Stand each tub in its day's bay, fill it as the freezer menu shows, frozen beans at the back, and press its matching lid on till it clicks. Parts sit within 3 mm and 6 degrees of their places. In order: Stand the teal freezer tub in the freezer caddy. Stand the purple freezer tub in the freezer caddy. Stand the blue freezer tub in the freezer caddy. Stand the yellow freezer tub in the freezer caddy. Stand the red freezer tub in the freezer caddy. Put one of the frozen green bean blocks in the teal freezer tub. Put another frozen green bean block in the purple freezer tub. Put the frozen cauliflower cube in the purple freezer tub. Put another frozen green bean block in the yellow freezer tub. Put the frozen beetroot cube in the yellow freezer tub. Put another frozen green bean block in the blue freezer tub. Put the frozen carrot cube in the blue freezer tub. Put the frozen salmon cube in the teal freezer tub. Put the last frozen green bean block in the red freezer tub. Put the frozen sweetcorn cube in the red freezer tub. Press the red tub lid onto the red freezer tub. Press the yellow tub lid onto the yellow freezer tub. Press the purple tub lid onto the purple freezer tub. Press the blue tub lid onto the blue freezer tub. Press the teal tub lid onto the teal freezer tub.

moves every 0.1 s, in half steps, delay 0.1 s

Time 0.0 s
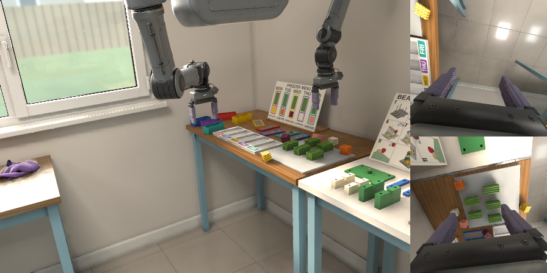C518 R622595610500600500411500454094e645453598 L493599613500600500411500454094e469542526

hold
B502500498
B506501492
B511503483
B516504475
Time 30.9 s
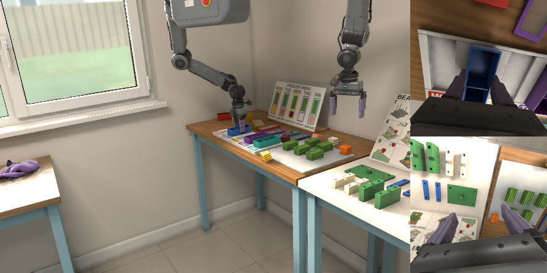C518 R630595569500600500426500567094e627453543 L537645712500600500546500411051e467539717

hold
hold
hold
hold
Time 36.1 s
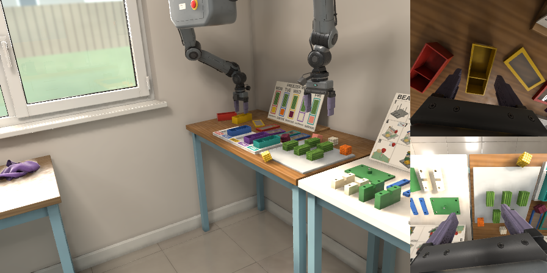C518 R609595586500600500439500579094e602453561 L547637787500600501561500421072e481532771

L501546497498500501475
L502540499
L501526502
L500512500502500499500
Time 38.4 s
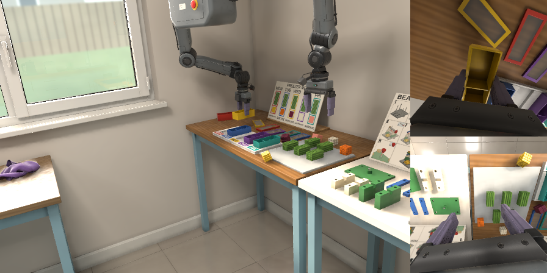C518 R609594586500600500439500579094e602453561 L547629742498600502555503416051e473541755

L497500384501506502500
L498500386501506502500
L499504390499506503500
L499510396499506503500
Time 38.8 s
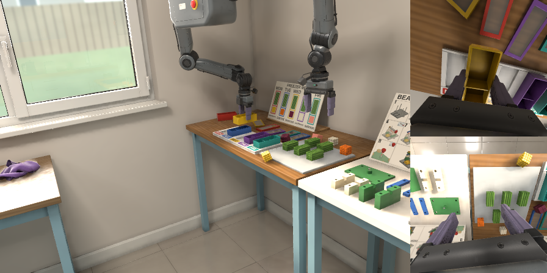C518 R609595586500600500439500579094e602453561 L546629717496600503551505414051e475544745

L498524410501504502500
L499536426500504500500
L500540453
L500538477500502500500
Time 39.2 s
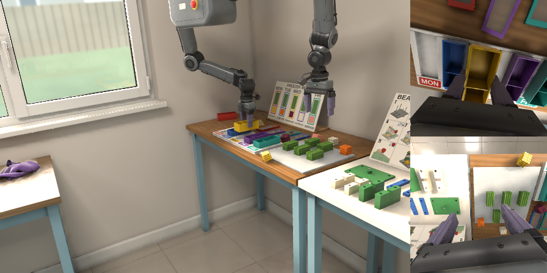C518 R609594586500600500439500579094e602453561 L546636695495600503547505412051e485544738

L500522494
L499506498
hold
hold
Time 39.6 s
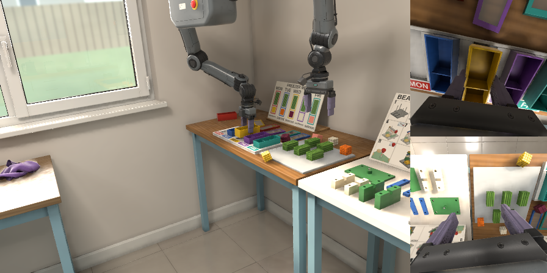C518 R609594586500600500439500579094e602453561 L546640693495600504547506412051e487544737

L501506502
L501514502
L502512499
L501506497
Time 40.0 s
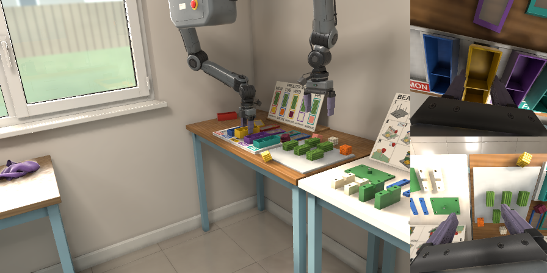C518 R609595586500600500439500579094e602453561 L546641693495600504547506412051e487544737

L504504499
L506504498
L504506499496500495500
L500510500493500492500
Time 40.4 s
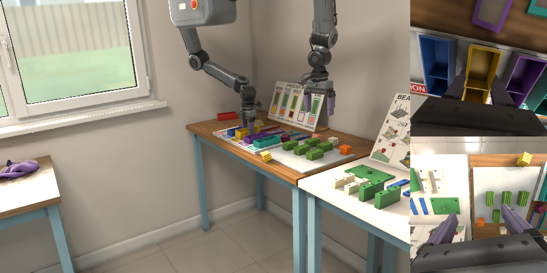C518 R609595586500600500439500579094e602453561 L547643693495600504547506412051e489544737

L497514503495500493500
L498514501499500496515
L500508500
L500502500
